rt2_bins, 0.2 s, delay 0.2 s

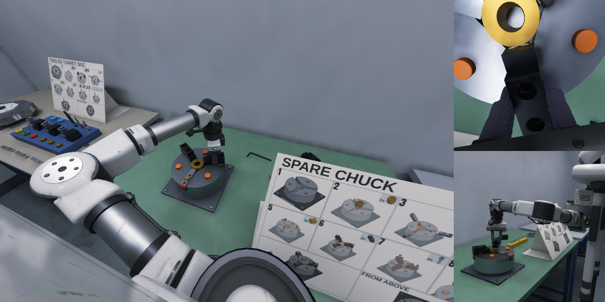R 644 237 140, 0 1 -100, 86 50 0, 32. Base. Camera 247 29 613, 67 25 -70, 35 -94 0

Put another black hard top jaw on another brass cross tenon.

0 128 128 129 127 128 128 254 128 128 128
